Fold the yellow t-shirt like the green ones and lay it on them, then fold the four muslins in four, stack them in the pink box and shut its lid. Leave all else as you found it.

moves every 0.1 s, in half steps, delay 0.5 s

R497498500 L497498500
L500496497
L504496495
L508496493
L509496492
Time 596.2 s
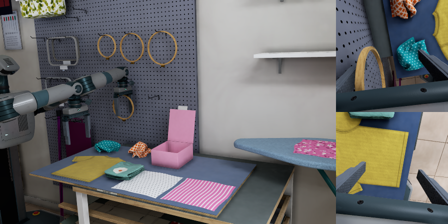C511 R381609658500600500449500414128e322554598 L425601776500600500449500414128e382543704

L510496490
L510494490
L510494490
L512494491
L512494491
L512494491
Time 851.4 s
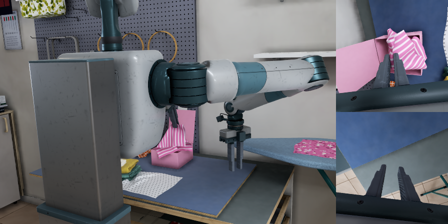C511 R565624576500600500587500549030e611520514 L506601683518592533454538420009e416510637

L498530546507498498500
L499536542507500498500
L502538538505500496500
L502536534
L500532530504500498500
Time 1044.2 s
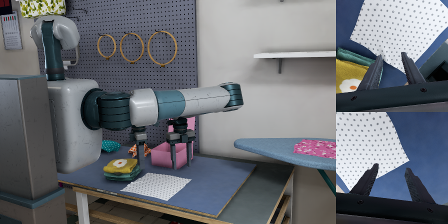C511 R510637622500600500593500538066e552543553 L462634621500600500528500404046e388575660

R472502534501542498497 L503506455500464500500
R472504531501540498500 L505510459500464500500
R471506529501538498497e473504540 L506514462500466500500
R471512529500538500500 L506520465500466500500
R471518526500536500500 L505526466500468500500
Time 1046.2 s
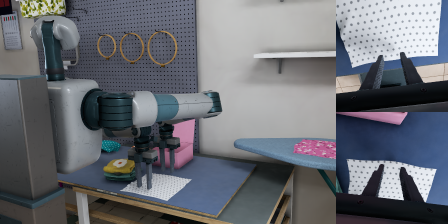C511 R493649642500600499588500452039e537553575 L467649595500600500587500452040e401591648

R500520497 L500520497
R500530497 L500530497
R498532496 L500532497
R498524496 L500524497500498500500
R498512496503500500500
hold
R498500499 L498500499500500500500
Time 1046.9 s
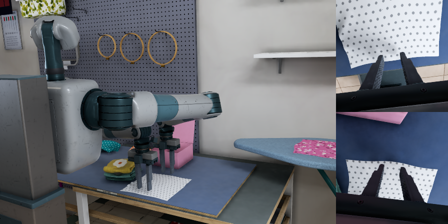C511 R493651642500600499588500452039e537554575 L467651595500600500587500452040e401591647

hold
hold
hold
hold
L498500499
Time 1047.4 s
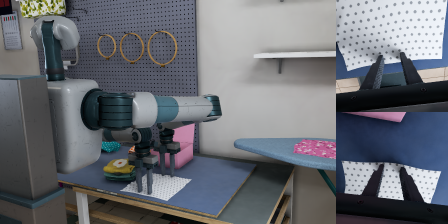C511 R493655642500600500588500452039e537557575 L468655595500600500588500452040e401594646

R498500499 L498502499
R498504499 L498504499
R498506499 L498506499
R498508499 L498506499
R498506499 L498506499
L498508499
L498506499
hold
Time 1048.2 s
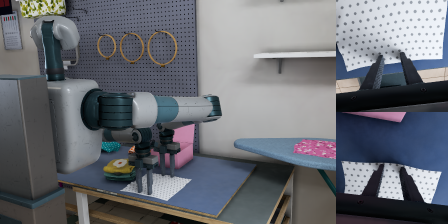C511 R493656642500600500588500452039e537558575 L468656595500600500588500452040e401594646

L498504499
hold
hold
R498504499500500500492 L498504499500500500490
L498504499500500500490
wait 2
R498504499500500500492 L497502500500500500492
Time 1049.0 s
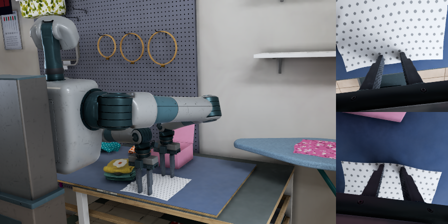C511 R493656642500600500588500452039e536558575 L468656595500600500588500452040e401594646

hold
L497504500
hold
R500502497500500500490 L497504500500500500492
R500504497500500500490
hold
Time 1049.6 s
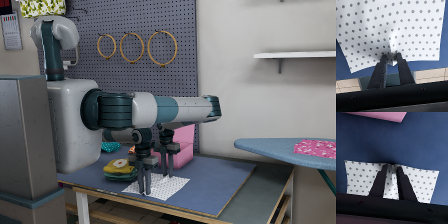C511 R493656642500600501588500452024e536558575 L468656595500600500588500452023e401594646

hold
R500504497498500499493 L498504499500500500492
R500504497498500499493 L498504499500500500492
R498504499498500499495 L498504499500500500495
hold
R500504497500500500500
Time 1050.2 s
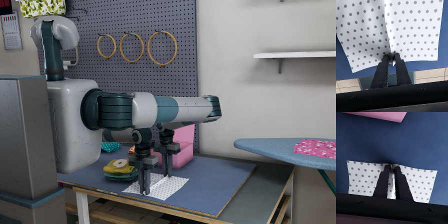C511 R493656642500600501588500452014e536558575 L468656595500600500588500452015e400594646

hold
hold
hold
hold
hold
hold
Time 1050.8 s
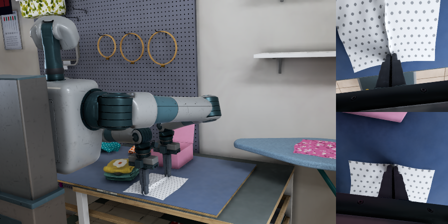C511 R493656642501600500588500452002e536558575 L468656595500600500588500452002e401594646

hold
Le501490506
Le508468513
Le513448522
Le518432526
Le519430524
L496500499e522426521
R500494497 L497492498e517442515
R501482496 L497482498
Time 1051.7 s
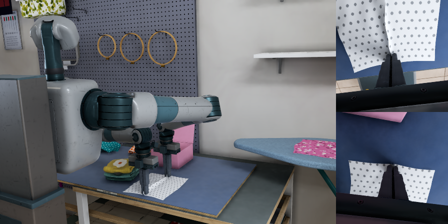C511 R493656642500600500588500452002e536558575 L468656595500600500588500452002e401593647

R501470496 L498470496
R502458494 L500458497
R502454491499500502500 L501454496
R504450491 L503452492
R507450488 L503450490
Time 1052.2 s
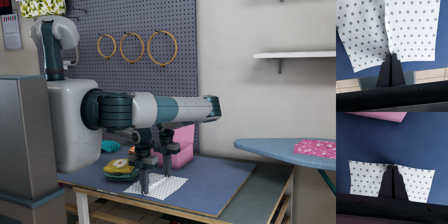C511 R493656642500600500588500452002e536558575 L468656595500600500588500452002e405580651

R509446484 L505446486500502500500
R511442481500502500500 L509442482e524460498
R515440476 L512442477e531448495
R519442471 L517440473500502500500e536446492
R523444469498502499500 L520442470
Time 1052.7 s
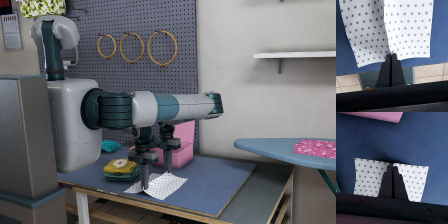C511 R494649641500600500588500452002e538554573 L468649594500600500588500452002e406574652

R525448466e524466468 L522446467500502500500
R526450465498502499500e526466465 L523450465
R530450463500502500500 L527452463500502500500
R532454457 L531454458
R536454454500502500500 L536454454
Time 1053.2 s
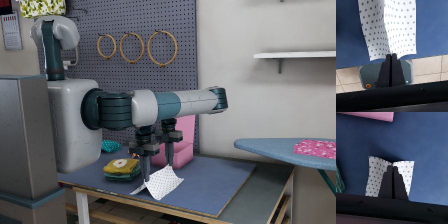C511 R497639637500600500587500451002e542548569 L470638591500600500587500451002e411566651

R540458452 L540458452501502498500
R544462450 L541462451
R546468452498502499500 L543468452
R544476453 L544476453500502500500
R546484454e523488445 L545484456
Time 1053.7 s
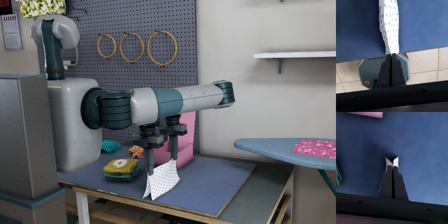C511 R503629630500600500587500450002e548541561 L475629584500600500587500450002e419560647

R546490457 L545490459
R547494460 L544496460
R544496463 L544496463
R543498462 L542500464e535492456
R540500465 L542500466500500497500e530496460
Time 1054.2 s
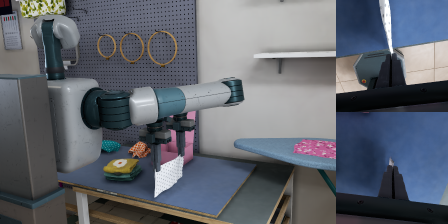C511 R511622621500600500586500449002e554538550 L484622575500600500586500449002e429556639

R539500467 L541502468e531494458
R540502470 L538502468e527508460
R537502473 L536502472e523518462
R533502475 L532502477e519514467
R528502479 L526504482e517500473
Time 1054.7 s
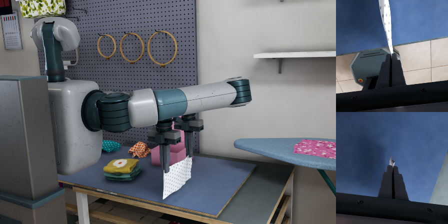C511 R521621614500600499586500449002e558537540 L493621568499600500586501449002e437556630

R519502484 L516502489
hold
hold
hold
L498498499
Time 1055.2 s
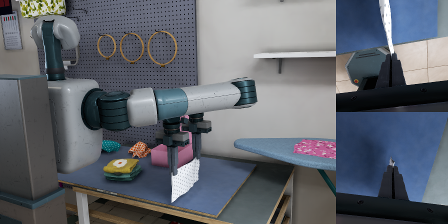C511 R529622608500600499586500449002e560537532 L501622562500600500586500449002e442557623

hold
hold
hold
hold
hold
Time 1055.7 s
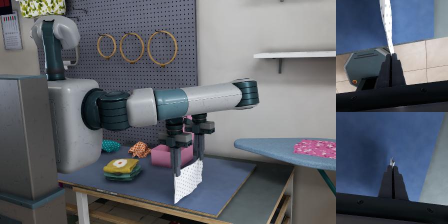C511 R531623606500600499586500449002e561537529 L503622561500600500586500449002e443556621

hold
hold
hold
hold
hold
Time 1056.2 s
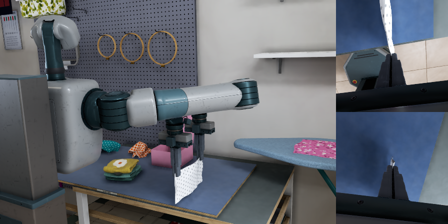C511 R531623606500600499586500449002e561537529 L503622561500600500586500449002e443556621

R493504502 L493506500
R488512506500502497500 L489514502498500496500
R480520510499502494500 L484522505496500495500
R476524512498502493500 L480526510496500492500
R472526514496500492500 L476528512496500492500
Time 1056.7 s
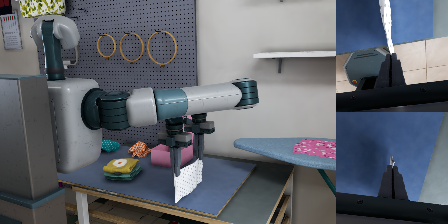C511 R531623606500600499586500449002e561537529 L503622561500600500586500449002e443556621

R472526514494500491500 L473530513496500492500
R470526517496500489500 L469528515494500491500
R466526520494500488500 L467526518493500490500
R462524522492500487500 L463524520491500486500
R458522524492500484500 L459522522491500486500
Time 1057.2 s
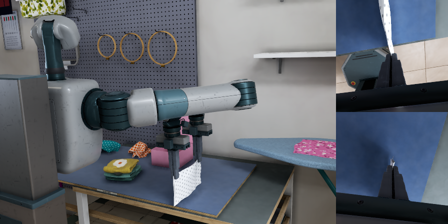C511 R529626608503600499586497448002e560538533 L501626562503600498586497449002e441558624

R455520524490500483500 L455520524489500484500
R454520526490500483500 L454520526489500484500
R454520526490500483500 L452522524489500484500
R454522526490500483500 L454524526489502482500
R454526526489500482500 L455526524489502482500e420536555
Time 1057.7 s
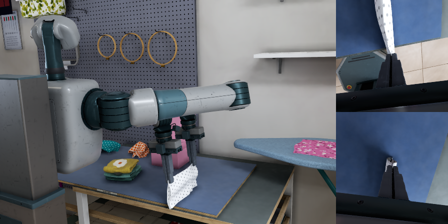C511 R523631612510599494585489449002e557540543 L496631565510599494585488449002e434563632

R455530524489500482500e442512589 L455528524489500482500
R458532524490500480500 L458530524489500482500
R459532522491500481500 L459532522490500483500
R461530523491500481500 L460532520490500483500
R463532520490500483500 L463534520490500483500
